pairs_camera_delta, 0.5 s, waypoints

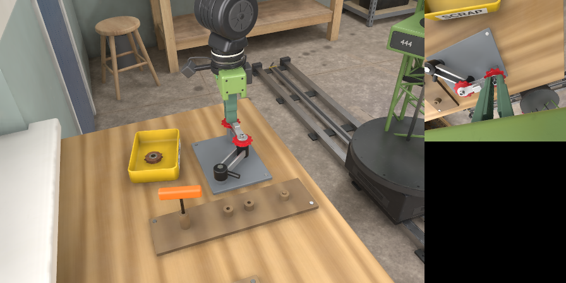R 41 -45 810, 7 79 61, -17 -59 79, 9. Camera 517, -7 -79 -60

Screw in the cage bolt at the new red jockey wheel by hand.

position x=-1 y=-1 z=-1 rotation rx=+3.0 ry=+36.7 rz=+28.4 grip=-9
